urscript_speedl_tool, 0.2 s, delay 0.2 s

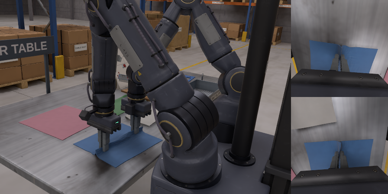R -17 467 952, 0 100 0, 80 0 -60, 5. L -117 468 816, 0 100 0, -80 0 59, 6. Base. Camera 491, 2 33 94, 100 -5 0

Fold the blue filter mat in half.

speedl(in_tool([0.000, 0.006, -0.079, 0.00, 0.00, 0.00]), a=5) # right
rq_move(255) # right
speedl(in_tool([0.001, -0.006, -0.078, 0.01, 0.02, 0.00]), a=5) # left
rq_move(255) # left
set_base([0.000, 0.000, 0.00])
